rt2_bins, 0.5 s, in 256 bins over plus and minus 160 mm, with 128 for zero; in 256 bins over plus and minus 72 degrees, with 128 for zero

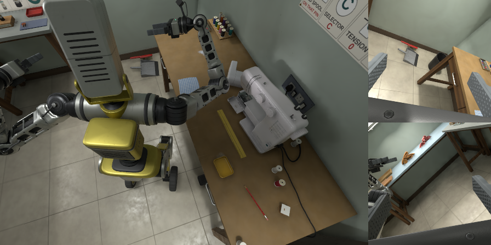R 411 -92 412, -7 99 -15, 91 0 -40, 110. L 180 366 410, 92 1 -39, 16 -92 36, 110. Base. Camera -302 -273 923, 45 2 -89, 7 -100 1

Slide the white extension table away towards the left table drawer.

0 127 127 128 128 128 128 0 129 128 128 128 128 128 0 129 128 112
